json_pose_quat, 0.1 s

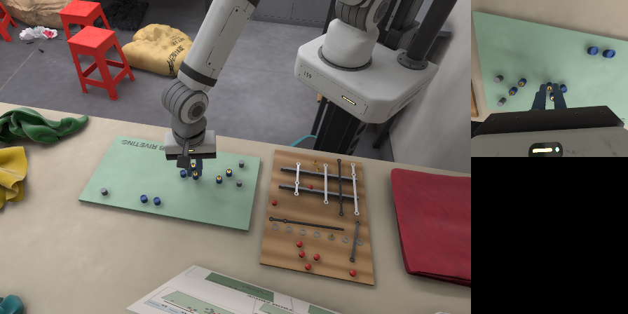R 647 12 49, 0 0 -100, 81 -59 0, 14. Base. Camera 869 408 650, -42 -47 -77, -76 65 2
{"arm": {"position": [0.647, 0.012, 0.049], "rotation": [0.002, 0.892, 0.451, 0.000], "gripper": 0.014}, "base": [0.000, 0.000, 0.000]}

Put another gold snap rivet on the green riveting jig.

{"arm": {"position": [0.633, 0.019, 0.072], "rotation": [0.001, 0.893, 0.449, 0.000]}}
